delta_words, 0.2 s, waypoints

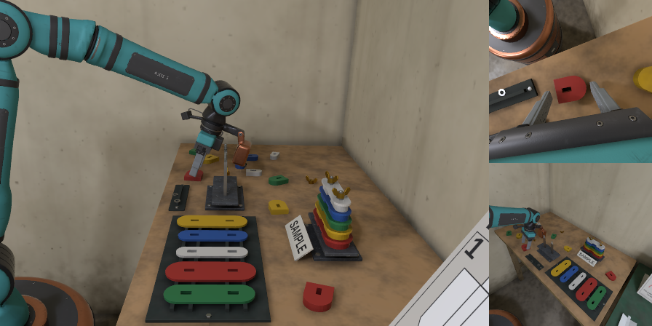R -129 432 1188, -33 94 3, 9 0 100, 73. Camera 465, 1 33 94, 100 -3 0

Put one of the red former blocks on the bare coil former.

R down 14 tipaway 0
